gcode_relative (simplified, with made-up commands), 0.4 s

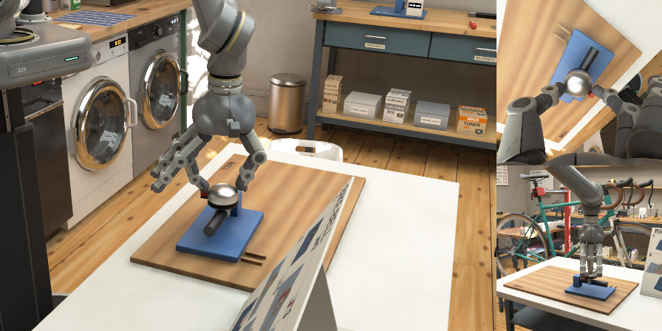R 619 68 988, 0 0 -100, -69 -73 0, 48, tips 0 -38 176, 30 120 161, 0 34 177, -30 120 161. Camera 1243 -713 1478, -53 74 -42, 80 60 4

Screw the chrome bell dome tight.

G91 G1 X1.1 Y-0.2 Z0.6 A-0.2 B0.0 C49.1 S50.0
M100 (index) 0.0 2.8 -2.2
M100 (middle) 0.0 1.6 1.0
M100 (ring) 0.0 2.7 -2.1
